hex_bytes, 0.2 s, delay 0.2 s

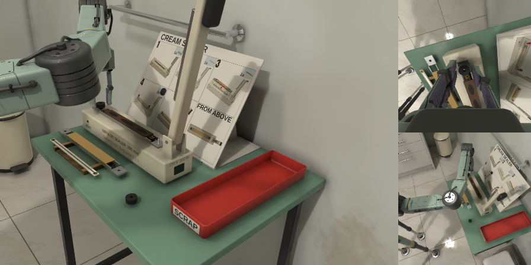R -269 378 954, 0 100 0, 88 0 47, 35. Base. Camera 477, 2 44 90, 100 -5 0

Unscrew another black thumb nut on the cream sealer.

8008008007FB7FED14B49800800800
